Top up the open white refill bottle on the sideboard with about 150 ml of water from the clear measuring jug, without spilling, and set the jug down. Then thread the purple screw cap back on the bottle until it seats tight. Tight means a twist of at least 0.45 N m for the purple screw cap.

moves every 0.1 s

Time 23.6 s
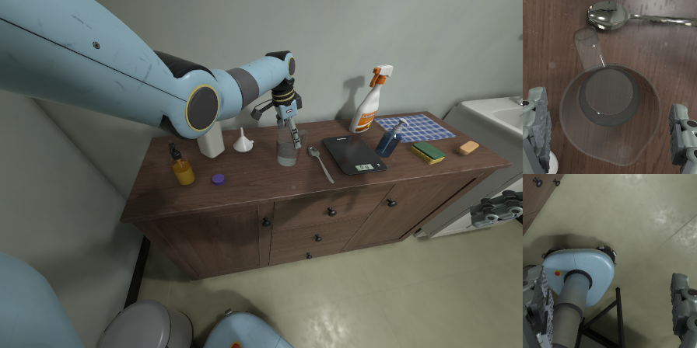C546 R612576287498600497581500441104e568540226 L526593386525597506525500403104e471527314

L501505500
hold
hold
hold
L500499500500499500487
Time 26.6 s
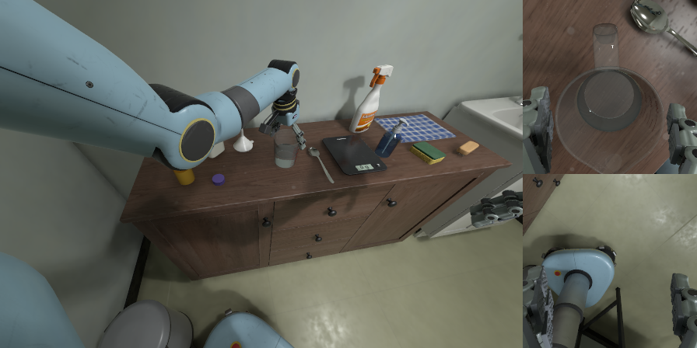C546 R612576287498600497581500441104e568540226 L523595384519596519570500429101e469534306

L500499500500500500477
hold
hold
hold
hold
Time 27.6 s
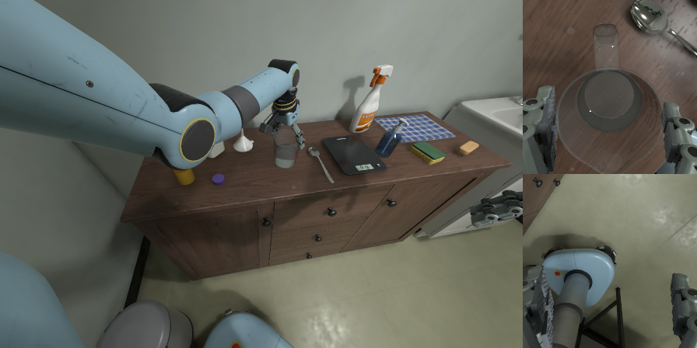C546 R612576287498600497581500441104e568540226 L523594384518596519570500429094e469534306

L499493499500495500500
L499492499500490500500
L499494499501485500500
L499495498500483500500
L499497497500482500500
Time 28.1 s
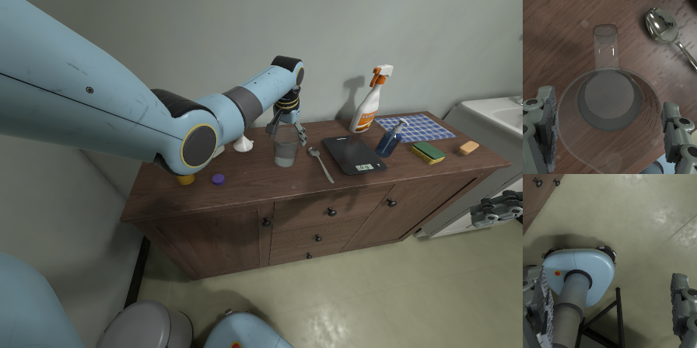C546 R612576287498600497581500441104e568540226 L523592384514596522583500444094e470535305

L498498498500481500500
L498499498500481500500
L498498498500482500500
L498498498500482500500
L498498498500482500500
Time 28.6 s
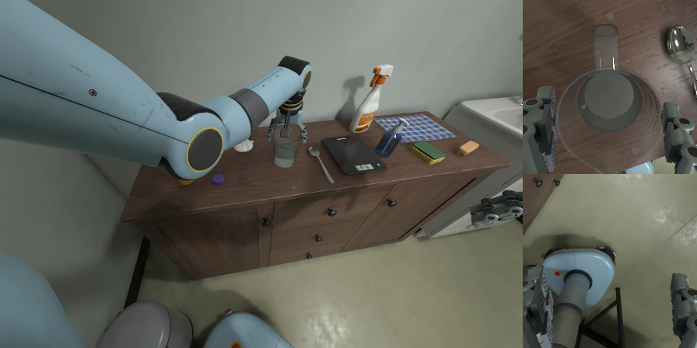C546 R612576287498600497581500441104e568540226 L522592383506597525597500475094e472535303

L498498498500482500500
L498498497500482500500
L498498497501481500500
L498498497501481500500
L499498497500482500500
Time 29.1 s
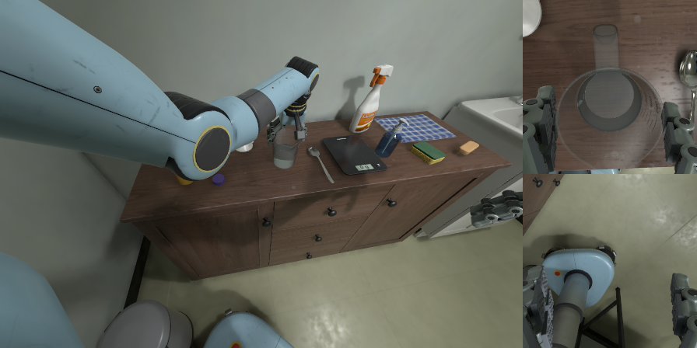C546 R612576287498600497581500441104e568540226 L521592382497596527600500509094e475534302

L498498498500482500500
L498498498500482500500
L498499497500482500500
L499501498500487500500
L499504498500492500500
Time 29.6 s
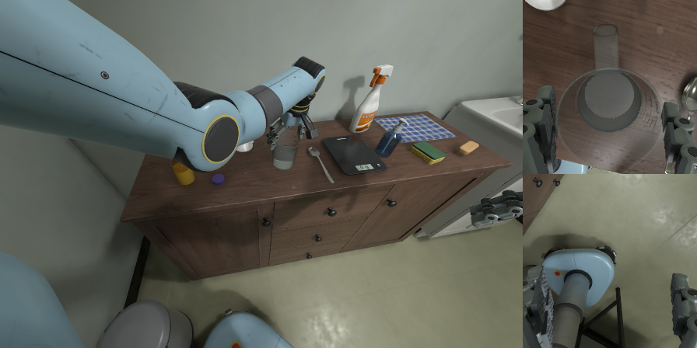C546 R612576287498600497581500441104e568540226 L520593381490596524592500539094e478532303

L499504499500496500500
L500502499
hold
L500500499
hold
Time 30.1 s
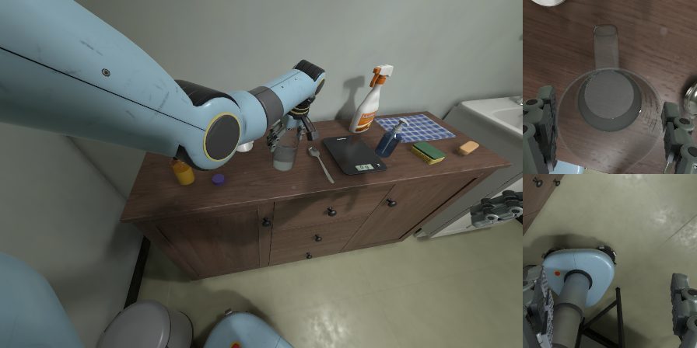C546 R612576287498600497581500441104e568540226 L520594381489596524591500542094e479531304

hold
L500498500
hold
hold
hold
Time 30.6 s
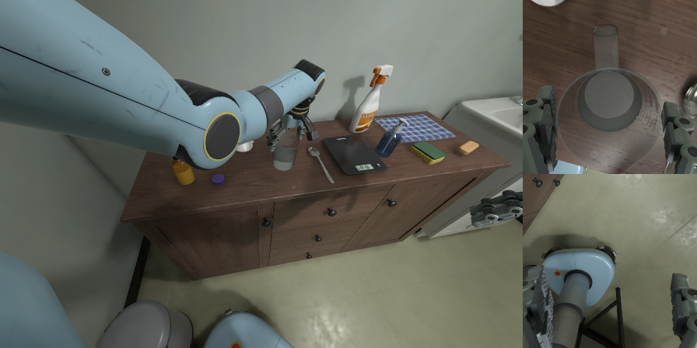C546 R612576287498600497581500441104e568540226 L520594381489596524591500542094e479531304

L500500499500500500510
hold
hold
hold
L500496499
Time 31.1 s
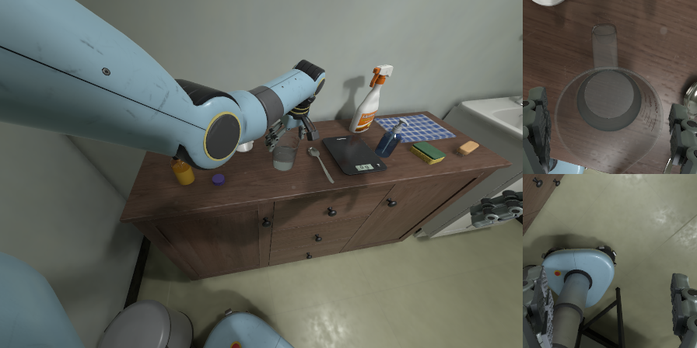C546 R612576287498600497581500441104e568540226 L520594381489596524591500542104e479531304

L500488496
L498481493501502500500
L489478488503509499500
L481480487506516498500
L477488487508522497500
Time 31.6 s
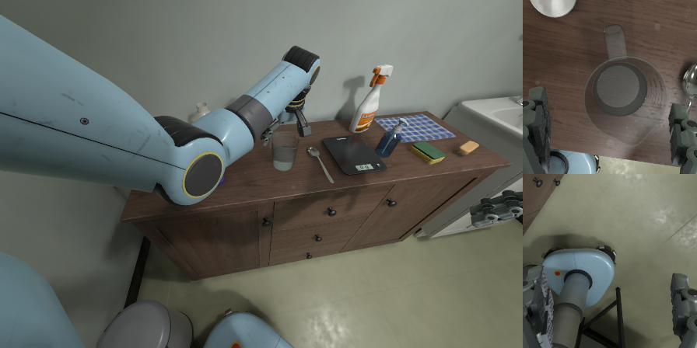C546 R612576287498600497581500441104e568540226 L516586377494595529595497531104e473539296

L478495490509525497500
L480499493509526497500
L481500497509527497500
L482500500510527497500
L483499503510527497500
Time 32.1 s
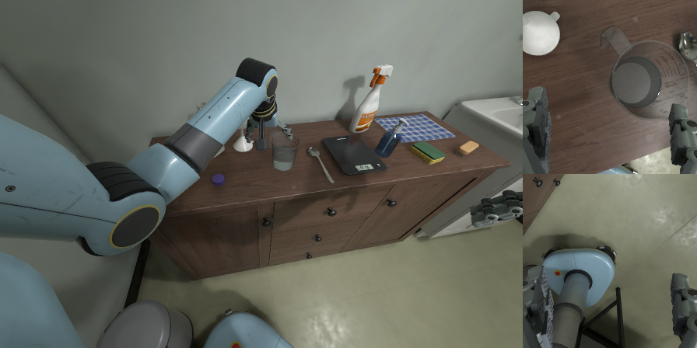C546 R612576287498600497581500441104e568540226 L506584374518588544597490478104e452549286

L484499507510527496500
L486499510509526496500
L487500512509526496500
L488500514509527496500
L488500515509527496500
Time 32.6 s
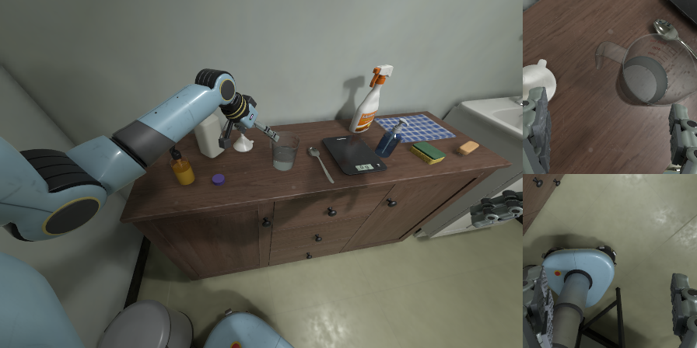C546 R612576287498600497581500441104e568540226 L499584380545579542575492434104e430548289

L489499517509525496500
L490499518509523497500
L491499518507519497500
L493499515505514498500
L495499510503509499500
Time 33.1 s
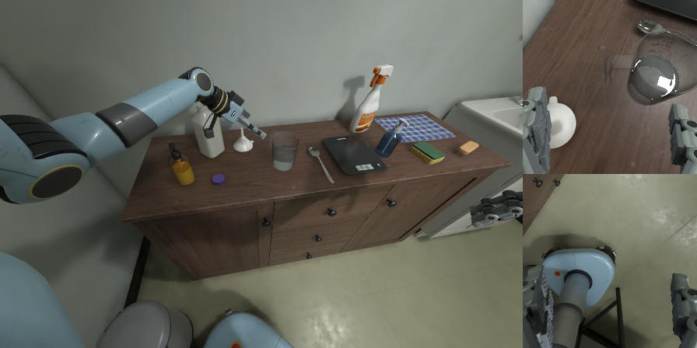C546 R612576287498600497581500441104e568540226 L495584389562571533548499412104e421541299

L497499505502504499500
hold
hold
hold
L502501500500500501460
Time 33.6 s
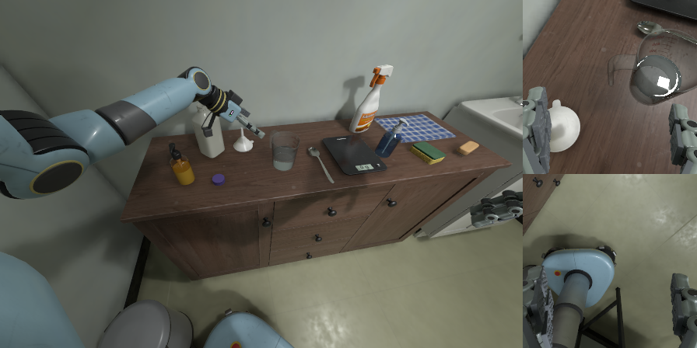C546 R612576287498600497581500441104e568540226 L494584390563571532546500411104e421540300

L504503501500500500460
L506505502500500500460
L507507502
L508509503500499500500
L509510504500498500460
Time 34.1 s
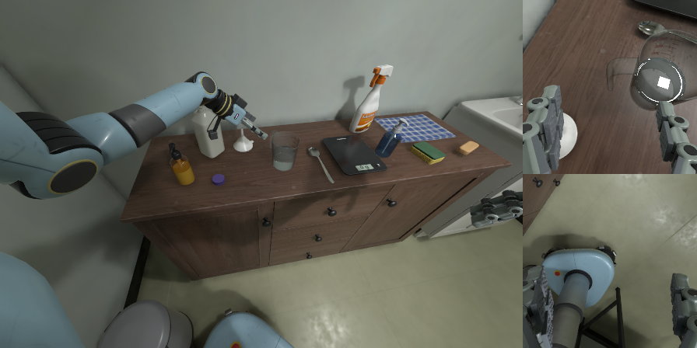C546 R612576287498600497581500441104e568540226 L498588391563571533546500411080e426541301

L511512505500498500460
L512513506501499500460
L514515506501499500464
L514515506
L514516507
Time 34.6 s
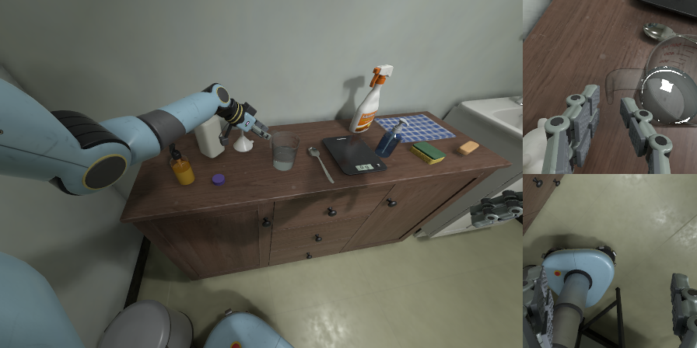C546 R612576287498600497581500441104e568540226 L504595394562570534548500412023e435542302

L513516507
L513515507
L513514507
L511512506
L509510505
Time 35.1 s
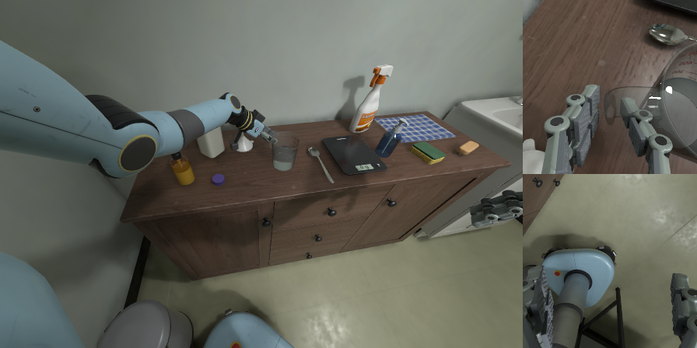C546 R612576287498600497581500441104e568540226 L511603398562570534548500412022e446538307

L506508503
L504505503
hold
L501500500
hold
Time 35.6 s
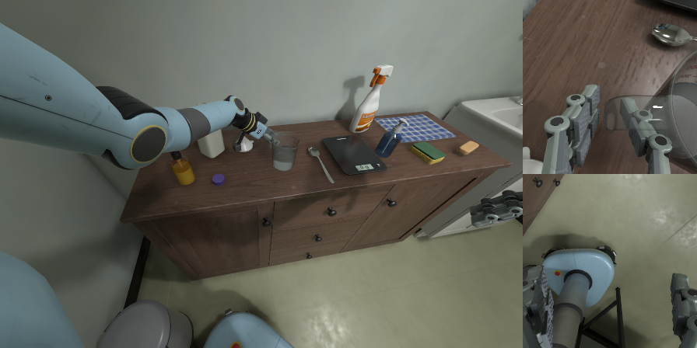C546 R612576287498600497581500441104e568540226 L513605399562571534548500412022e450536310

hold
L500500500500500501478
hold
hold
hold
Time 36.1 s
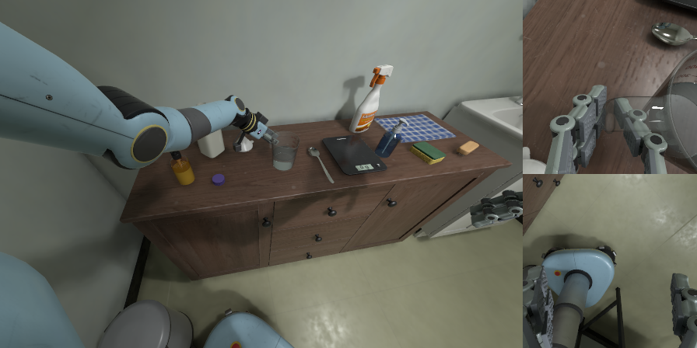C546 R612576287498600497581500441104e568540226 L513605399561571534548501412009e450536310

hold
hold
L500498500
L500495500
L500491500
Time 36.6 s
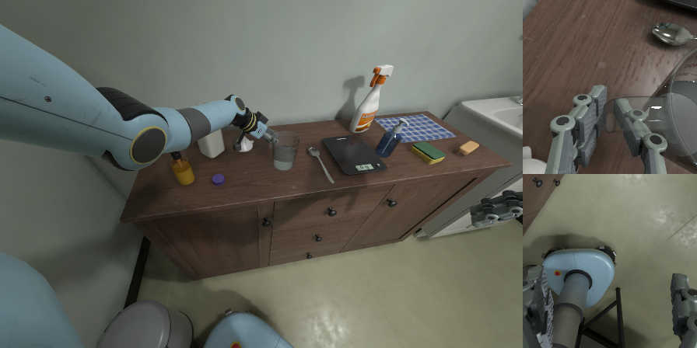C546 R612576287498600497581500441104e568540226 L513604399561571535548501412008e450537309

L500485500
L500482499499500499500
L500476499
L500473499
L499473500
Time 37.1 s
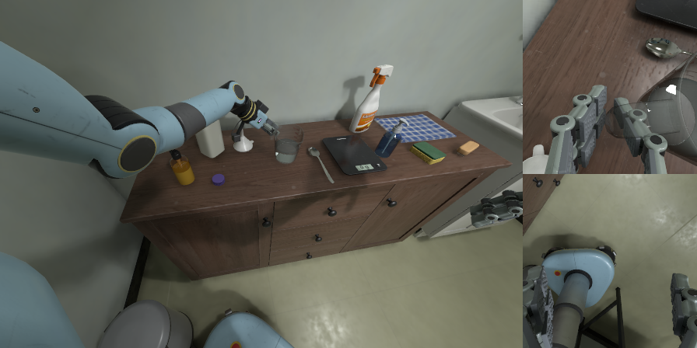C546 R612576287498600497581500441104e568540226 L513595399561571534548501412009e446539307

L500477500
L501482500
L500488499
L500493499
hold
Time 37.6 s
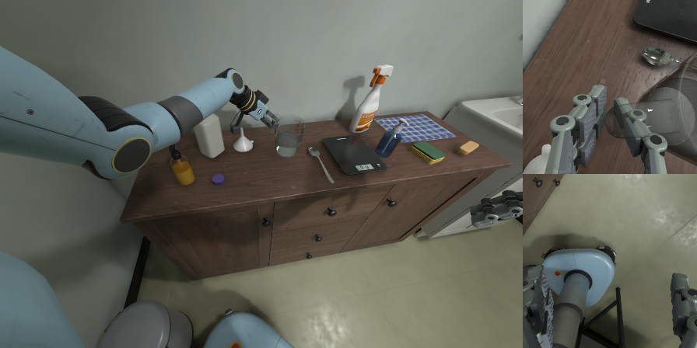C546 R612576287498600497581500441104e568540226 L513588399561571534548501412009e444539307

hold
L499499499499500499500
hold
hold
L497489497499499500500
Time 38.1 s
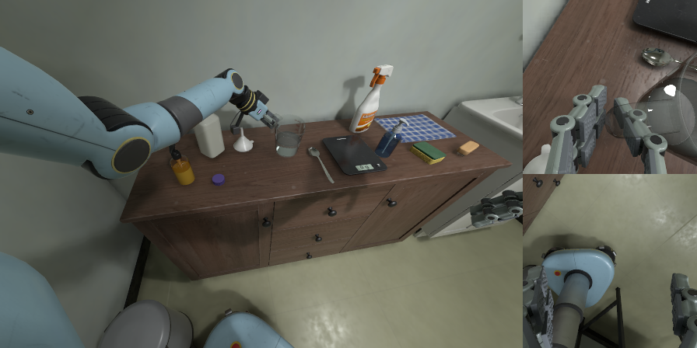C546 R612576287498600497581500441104e568540226 L513588399561571534548501412009e444539307

L495479495498498501500
L492468492497496502500
L490461490497495504500
L488456489497494505500
L488454490497493506500
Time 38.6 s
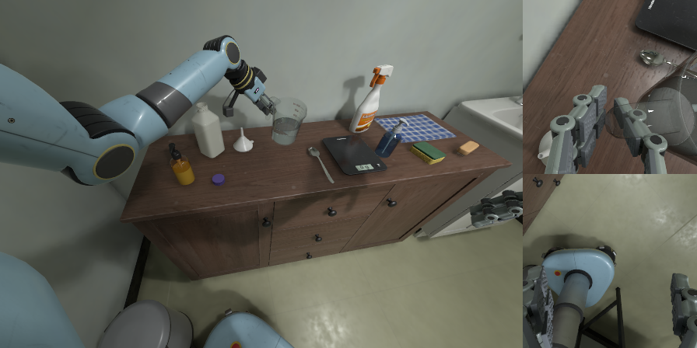C546 R612576287498600497581500441104e568540226 L508572395554576536554502416009e438540305

L488455489497492507500
L487454489497491507500
L484455489497490508500
L480457490497489508500
L473462491498489509500
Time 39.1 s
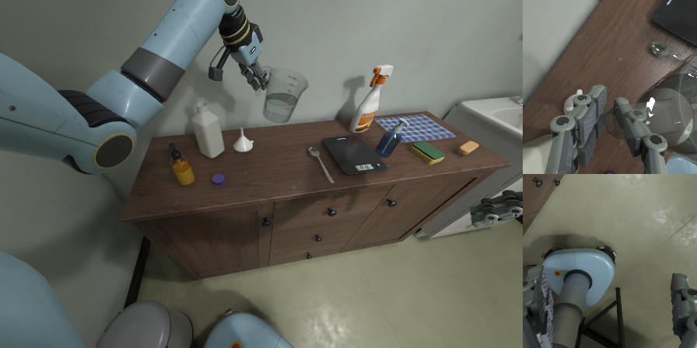C546 R612576287498600497581500441104e568540226 L500550390536584541567508426009e437538309

L465469493498489509500
L458478496499488509500
L453486498500488509500
L451493499501488510500
L450497500502488510500
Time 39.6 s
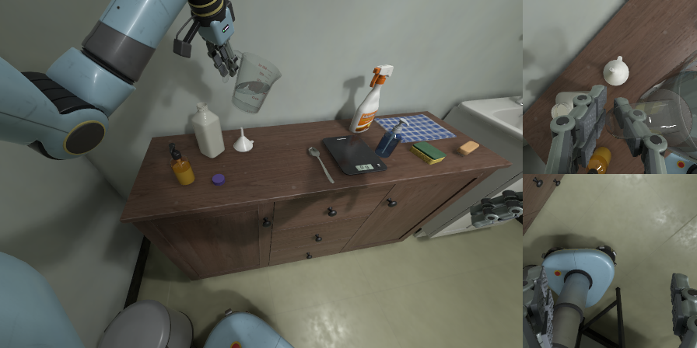C546 R612576287498600497581500441104e568540226 L476540388509588547579522443009e426533312

L450498501502489510500
L449498501503489510500
L449498500504489509500
L450498500504490508500
L451498500505491508500
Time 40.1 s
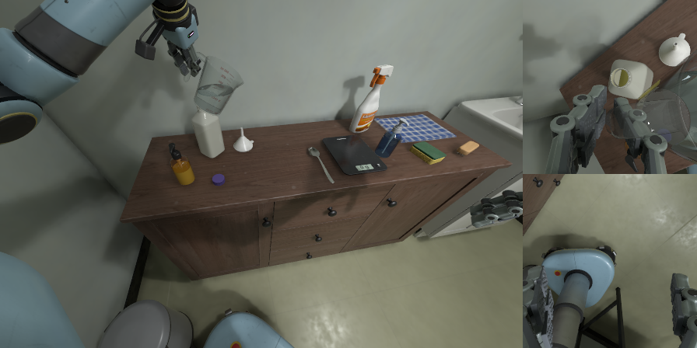C546 R612576287498600497581500441104e568540226 L450540389486584553583539461009e406526310

L451498501506492508500
L451498501506492507500
L451498502506493506500
L452500504506494506500
L454504507505495505500
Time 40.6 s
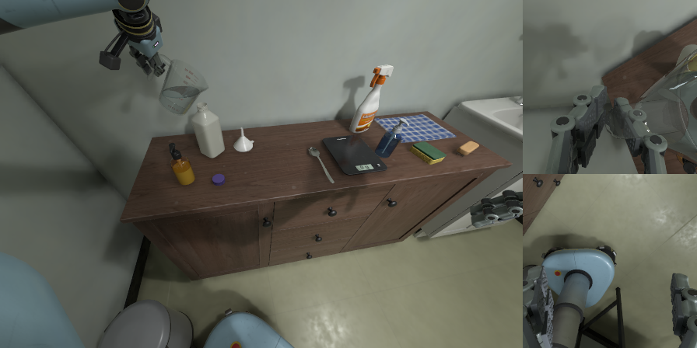C546 R612576287498600497581500441104e568540226 L425541391468574560581554477009e382505307

L458509514505496505500
L463513519505496504500
L472517522504497503500
L483518522504498502500
L497516515
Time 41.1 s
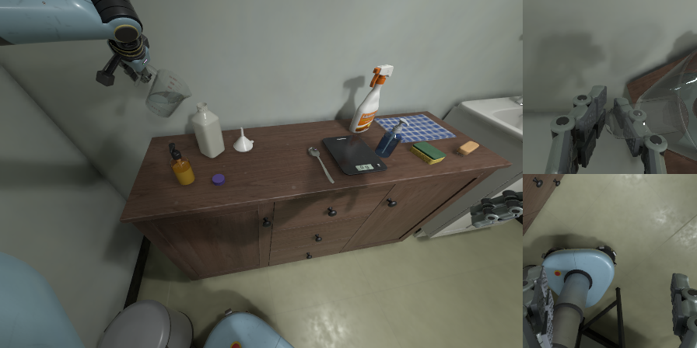C546 R612576287498600497581500441104e568540226 L410549401460567563579560486009e380502305

L507512507
L509506502
hold
hold
hold
